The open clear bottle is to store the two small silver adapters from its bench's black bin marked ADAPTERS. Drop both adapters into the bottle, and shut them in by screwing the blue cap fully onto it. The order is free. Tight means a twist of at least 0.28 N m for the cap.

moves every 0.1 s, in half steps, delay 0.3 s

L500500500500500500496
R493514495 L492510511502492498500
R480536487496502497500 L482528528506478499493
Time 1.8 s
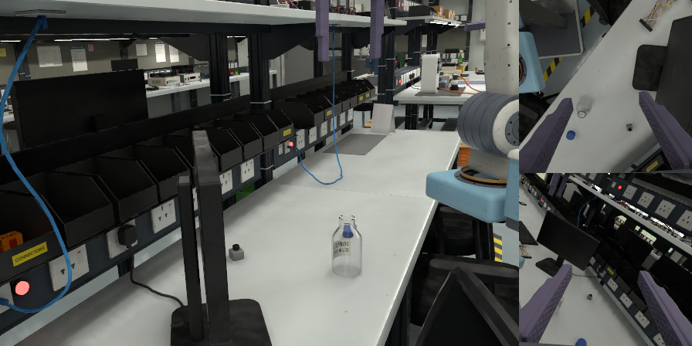C515 R634503552407507464465459584080e692462511 L535510443500600500405500468080e605459460

R463568476495502495500 L464550551512458498500
R448596468491504493500 L448570573519442497494
R437614462491504491500 L436580589521430495500
R431624459492506489500 L428584598523426493494
R432626455492504489500 L426582602523424493500
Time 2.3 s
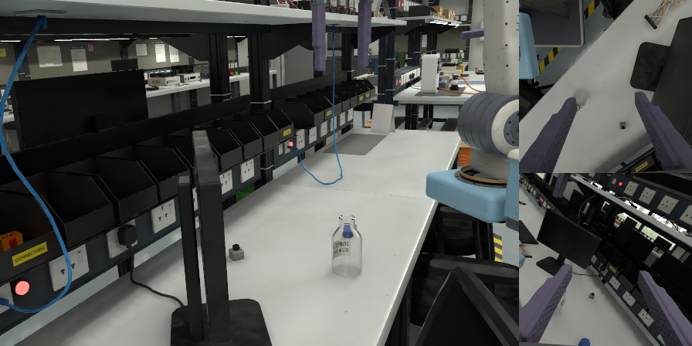C515 R629512549407508465465462586080e691462513 L531517449501600506413503451064e602459459

R432628455490504488500 L423578605523424493494
R432628455490504488500 L420574609523424495500
R432630455490506488500 L418570611523424495494
R432630455490506488500 L416566610525426496500
R432628455490506488500 L414560612525426496494
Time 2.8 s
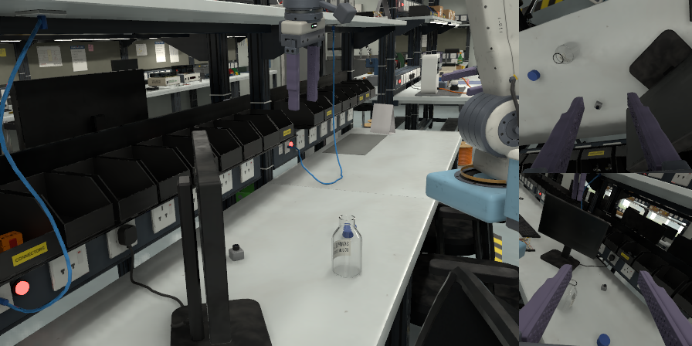C515 R615537541406512468466471589080e684467524 L515533470498598521449517416052e589460459

R432628455490506488500 L412556614523428495500
R432628457492506489500 L411550616523428495493
R432630457492506489500 L409546615523430497500
R432630457492506489500 L409542615523430497497
R432630455490504488500 L407540615521430497500
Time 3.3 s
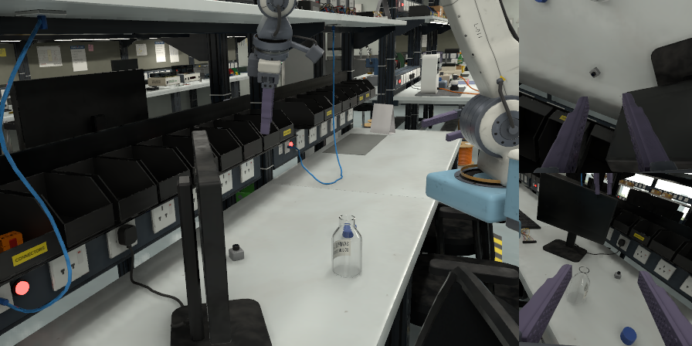C515 R601563532406516470467480592080e667481539 L498546493488594532497532405033e575464463

R432628455490504488500 L407540617521430495500
R432628455490506488500 L405538617521432495500
R432628455492506489500 L407538615523434497500
R430628457492506489500 L406538613523434497500
R428626456491506491500 L406540613521434497500
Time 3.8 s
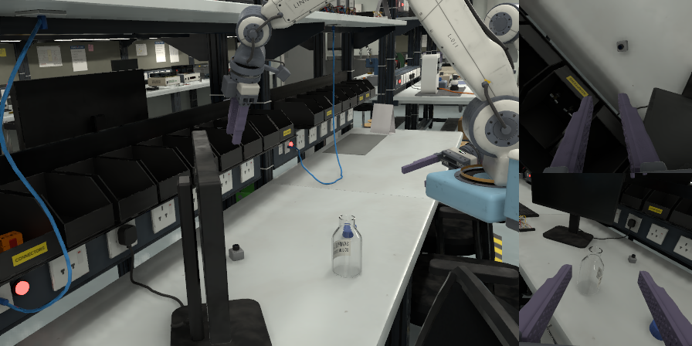C515 R586589523406521472469489594080e644502544 L480554516475590536542544420030e562472473

R420618457489506490500 L405544607519438497500
R411604458489506490500 L404548600516444498500
R412580464493504491500 L413546582514458500500
R423556474 L428540562
R444532483498502498500 L451526539
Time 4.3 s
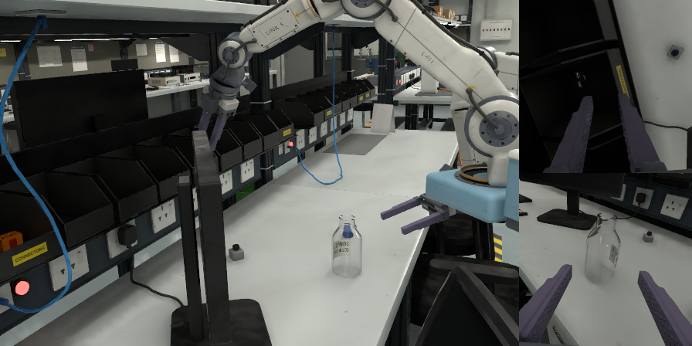C515 R571614514407526474472497596080e625524535 L461563538462586533572550452030e549487486

hold
L489504508
hold
hold
hold
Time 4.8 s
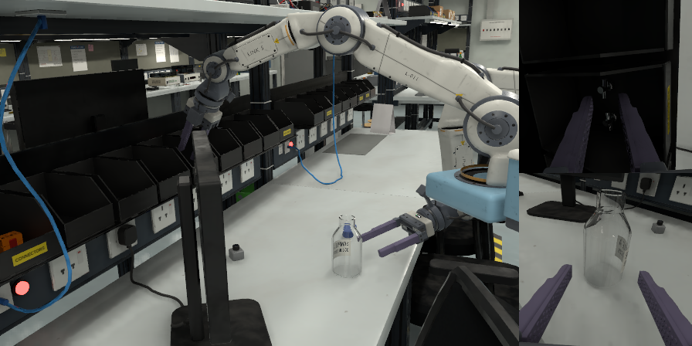C515 R560621511407527474473500596080e619531527 L451569546458585533577552462030e542499492

R483502493500500498500 L498502502498504502500
R465506489 L495506503495506503500
R448506484 L495512507493512505500
R440508483 L492518511493514505500
R436506482 L490524513493514505500
R436506482 L486528514495510503500
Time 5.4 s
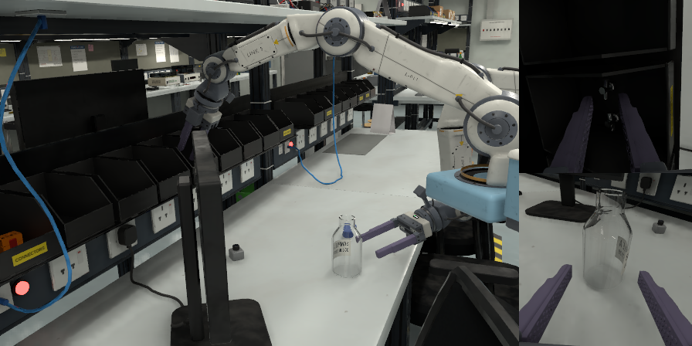C515 R557622509407528474473500596080e618531524 L451569546458585532575553460030e541500493

R442504483 L486530514
R453502489 L486526512
R469502491
L495508503500500502500
hold
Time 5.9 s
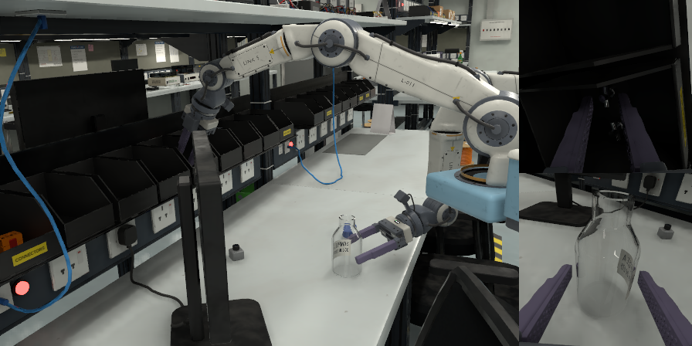C515 R544623506407528474473500596080e615533518 L448575549458585532571553452030e538506495

hold
hold
R500498500500500500460 L500500500500500500470
R500498500500500500460
R500498500500500500460
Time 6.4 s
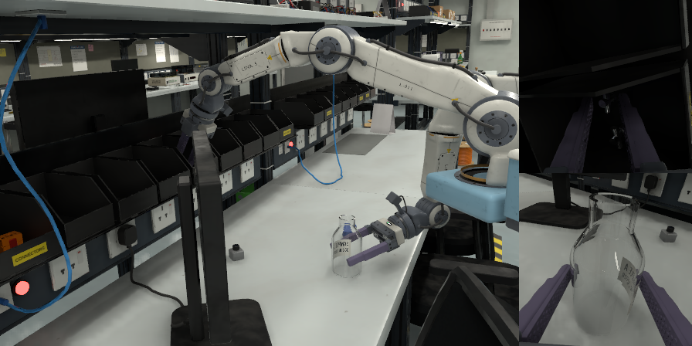C515 R541623505407528474473500596080e615534517 L448576550458585532570553452030e538507495

R500498500500500500490
R500498500500500500490
R500498500500500500490
hold
hold
hold
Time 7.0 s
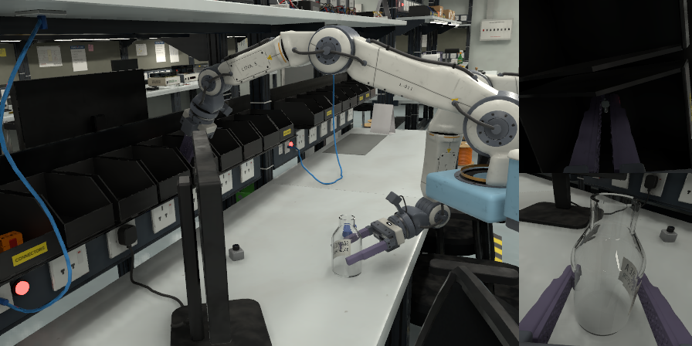C515 R541623505408528474473500596069e615533517 L448576550458585532570553452009e538507495

hold
L509478493
L520456487
L540430474
L565422461
L589432449
L606450440
L615472435
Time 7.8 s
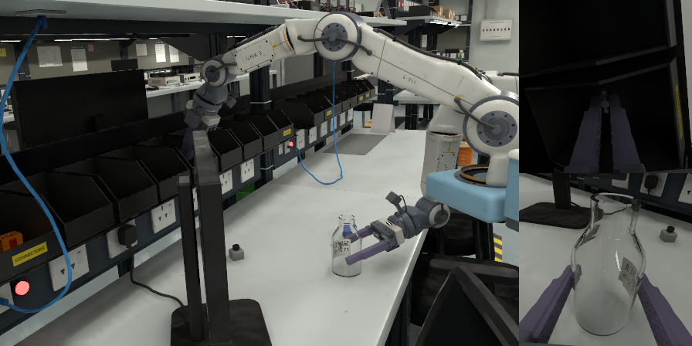C515 R541623505408528474473500596069e615533517 L453568546457585532570553452009e543497492

L620490430498500498500
L620506428493502491500
L621520424488502484500
L621530422485502479500
L620536419481502477500
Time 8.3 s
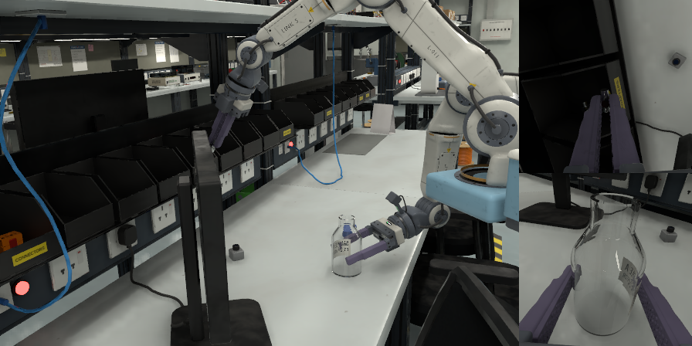C515 R541623505408528474473500596069e615533517 L475561534458585532570553452009e561475483

L619538421481504477500
L619540423481504477500
L622542428481504477500
L625544436481502477500
L630546447479502477500
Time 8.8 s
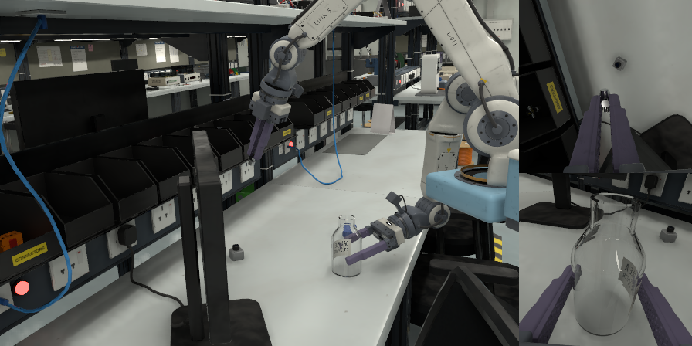C515 R541623505408528474473500596069e615533517 L499568518471593523575537445009e572467476

L632548458481504477500
L632550470481504477500
L633552480481504477500
L625558489481504477500
L613562491483502479500
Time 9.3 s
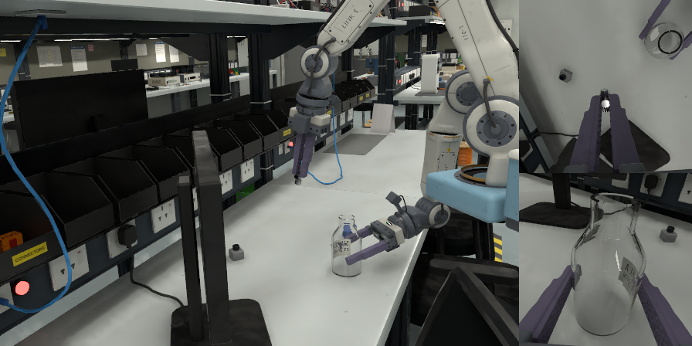C515 R541623505408528474473500596069e615533517 L525578508486598511578517440009e580464474

L580562494488502484500
L547554497
L520538499497500495500
hold
hold
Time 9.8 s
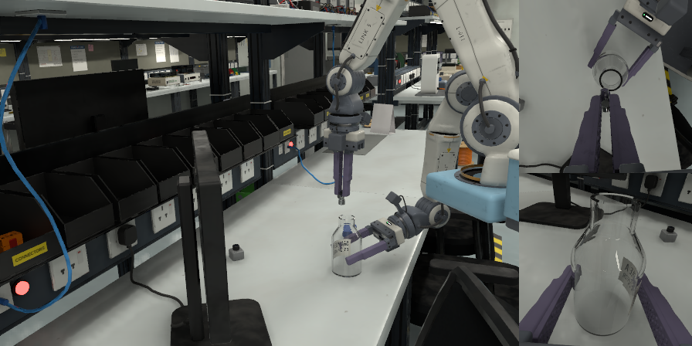C515 R541623505408528474473500596069e615533517 L545589506499600501578501438009e579465480

hold
hold
L502518500
L502534500
L502546500500500498500
L502544502
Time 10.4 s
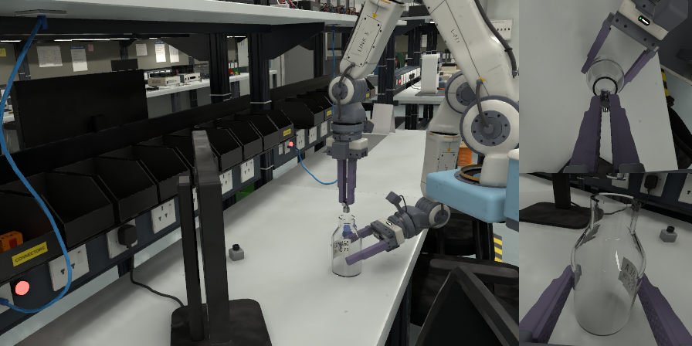C515 R541623505408528474473500596069e615533517 L546592506500600500579500438009e577467482

L500530500
L500516500500500500515
hold
hold
hold
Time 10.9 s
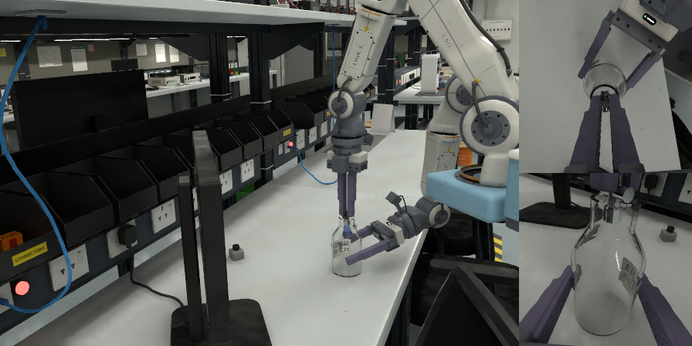C515 R541623505408528474473500596069e615533517 L546600506500600500579500438024e571470486

hold
hold
L496476501502500502500
L485452504503498505500
L456428511507496509500
L426418519508494513503
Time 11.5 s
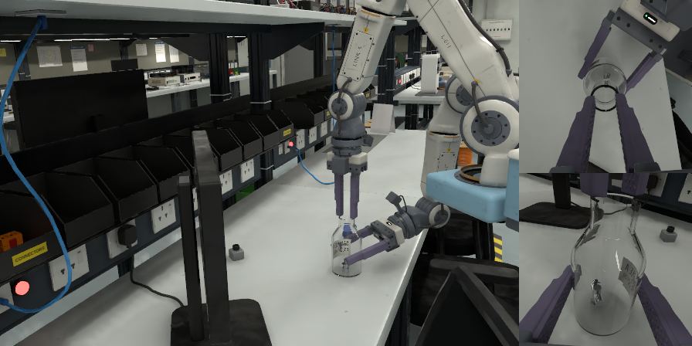C515 R541623505408528474473500596069e615533517 L546600506500600500578500438024e572470486

L401414525510492516500
L388414529511492518500
L382416530511492520500
L382418530511492520500
L378422532511492520500
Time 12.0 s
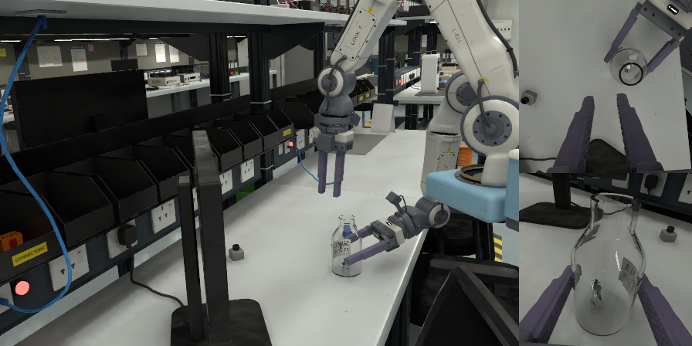C515 R541623505408528474473500596069e615533517 L532584510491599506581510442027e577466479

L376426531513492520503
L371436535513492520500
L369446536513492520500
L365456538511492520500
L360466539511492520500
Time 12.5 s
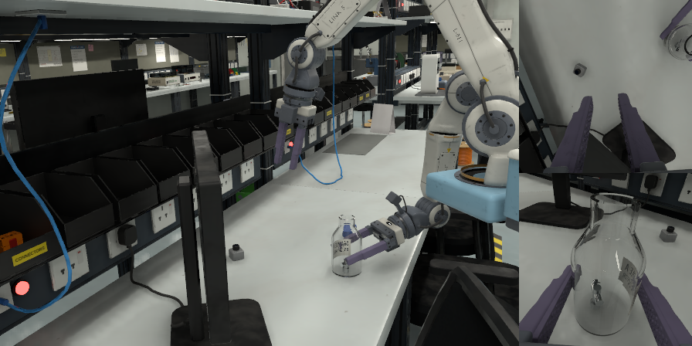C515 R541623505408528474473500596069e615533517 L507568517478597513581526448030e574467477

L360478541511492520500
L360488543513492520500
L359498545513492520500
L359506545513492520500
L365520546511492518500
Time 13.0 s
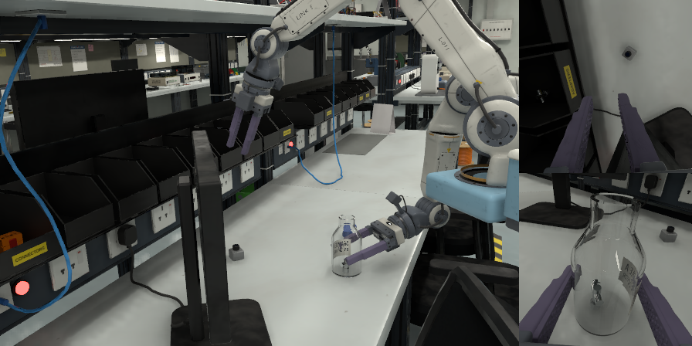C515 R541623505408528474473500596069e615533517 L479562525465592519580540455030e562474482

L378530546510494516500
L403534540506496511500
L431532530
L461522518
hold
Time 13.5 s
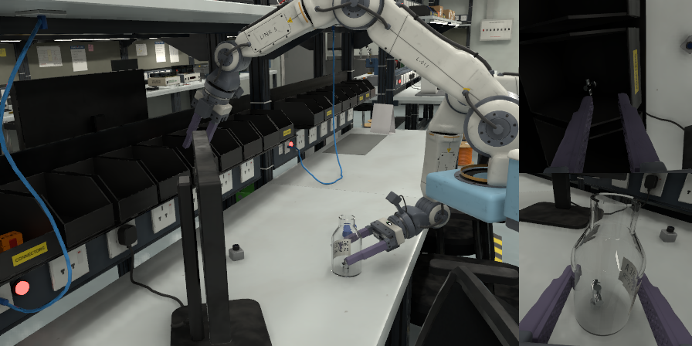C515 R541623505408528474473500596069e615533517 L453566534454586523577551462030e546490488

hold
hold
hold
hold
L491508505502498502500
L485518508502496500500
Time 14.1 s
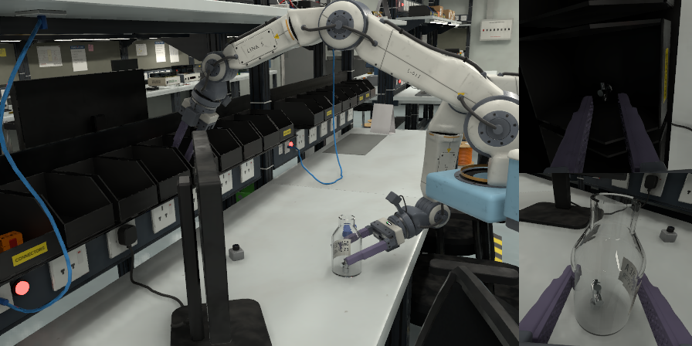C515 R541623505408528474473500596069e615533517 L448569536453585524576553462030e542496490

L478530511502496500500
L476536510
L478532509502498500500
L483528507
L489518504
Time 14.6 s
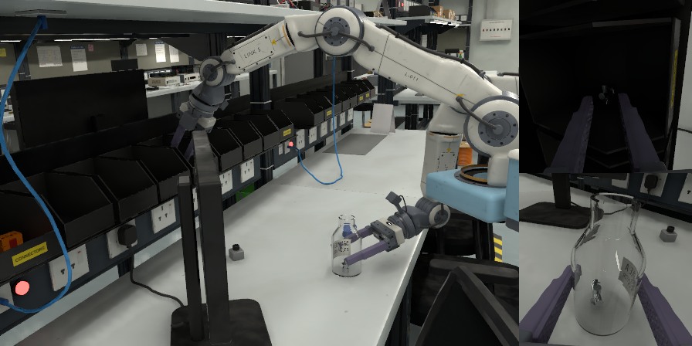C515 R541623505408528474473500596069e615533517 L445572537452585523577553464030e540501491

hold
hold
hold
L500500500500500500470
hold
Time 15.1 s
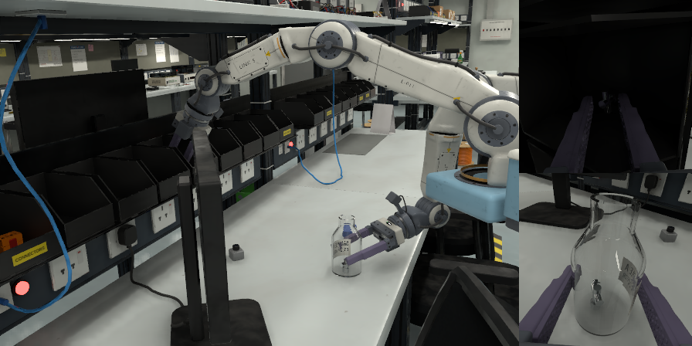C515 R541623505408528474473500596069e615533517 L443576538452584524577554465030e538505492

hold
hold
hold
hold
L511478496
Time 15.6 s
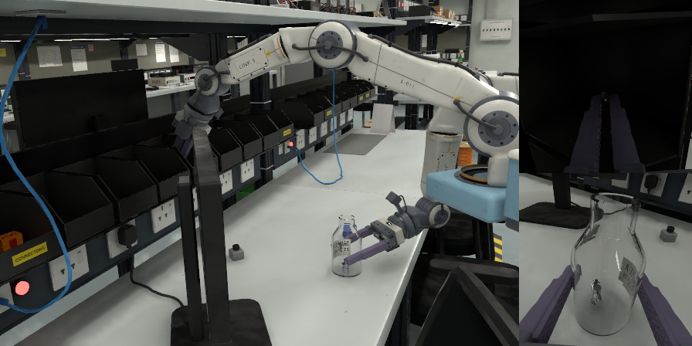C515 R541623505408528474473500596069e615533517 L443576538452584524577554465009e538505492

L526452490
L552426480
L580418468
L607434460
L626454455
L637480452496500497500
L643502453495502493500
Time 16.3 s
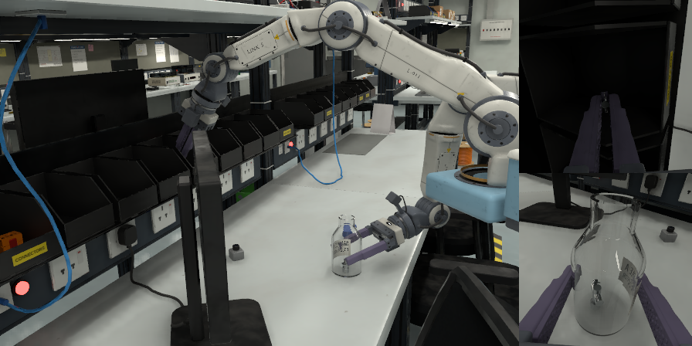C515 R541623505408528474473500596069e615533517 L451565535451584524576554465009e548488488

L645522454492506487500
L644536456487510480500
L646546458484512475500
L646550460482514473500
L644552460482514471500
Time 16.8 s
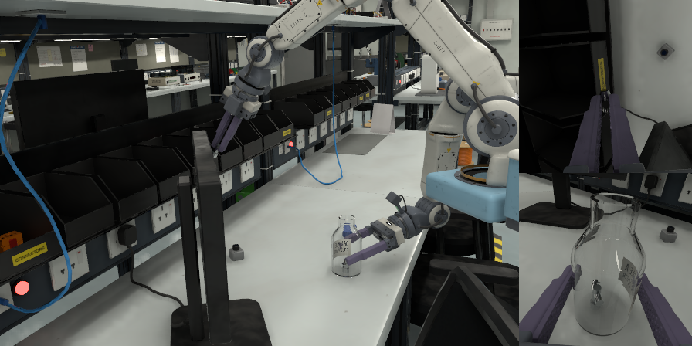C515 R541623505408528474473500596069e615533517 L479563526455586523578551462009e566472481

L644550460482514471500
L644550460482512471500
L644550458482512473500
L646550458482514473500
L644550458482514473500
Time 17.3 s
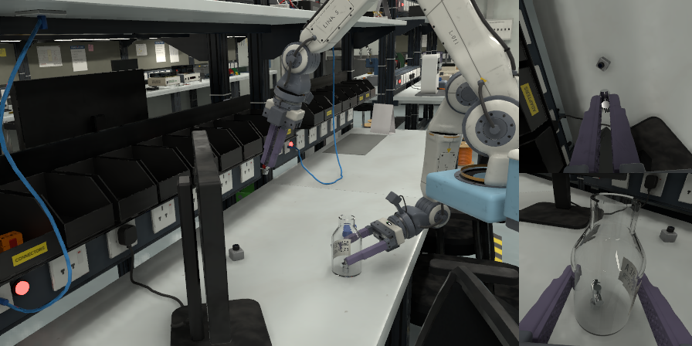C515 R541623505408528474473500596069e615533517 L508573518473595515581531450009e575466478

L638554461484514473500
L625558463484512475500
L591560474489508480500
L555556484492506487500
L526540492
